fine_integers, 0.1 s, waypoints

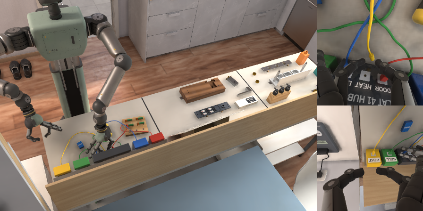R 589 -241 191, 58 16 -80, -18 98 6, 25, tips 0 -22 129, 23 102 129, 0 20 131, -23 102 130. L 681 69 43, 31 -3 -95, -14 99 -8, 23, tips 0 21 145, 23 -102 129, 0 -19 147, -23 -101 131. Base. Camera 1572 -81 1558, -56 30 -77, 39 92 7
58933,-24114,19133,-2058,24901,1501,2488,0,-2215,12866,2303,10209,12910,0,2043,13050,-2303,10216,12965,68140,6883,4321,-2229,28151,-860,2252,0,2097,14471,2303,-10244,12897,0,-1925,14664,-2303,-10072,13094,0,0,0

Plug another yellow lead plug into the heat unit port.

58934,-24149,19136,-2054,24901,1512,2517,0,-2203,12874,2303,10158,12967,0,2065,13066,-2303,10188,12996,68191,6900,4176,-2096,28113,-785,2235,0,2115,14466,2303,-10253,12887,0,-1938,14659,-2303,-10306,12943,25,1,8
